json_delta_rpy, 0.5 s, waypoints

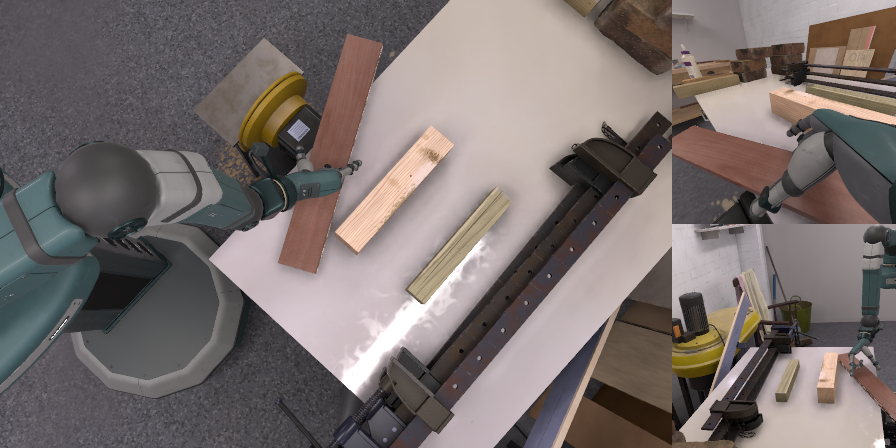R 221 592 889, -33 62 -71, 88 48 1, 72, tips 15 -12 123, 15 106 123, 6 43 75. Camera 418 386 1914, -9 11 -99, 74 67 0

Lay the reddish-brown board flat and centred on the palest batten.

{"arm": {"position": {"x": -3.1, "y": 4.1, "z": -19.3}, "rotation": {"roll": 0.0, "pitch": -0.1, "yaw": 0.1}, "grip": 0.72, "thumb": {"thumb_x": 0.0, "thumb_y": 2.0, "thumb_z": 1.0}, "index": {"index_x": 0.0, "index_y": -2.0, "index_z": 1.0}, "middle": {"middle_x": -0.1, "middle_y": -0.3, "middle_z": -1.2}}}
